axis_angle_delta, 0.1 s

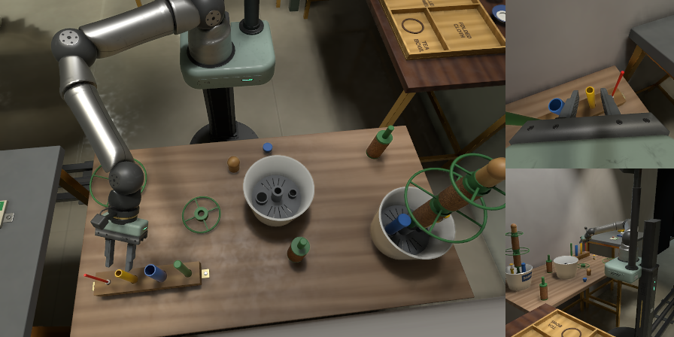R 721 -259 179, 74 -24 -62, -30 -95 0, 41. Camera 891 48 980, -45 6 -89, 10 99 1

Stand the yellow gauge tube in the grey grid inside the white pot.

position: 1.5 -0.4 -2.0; gripper: 3.5
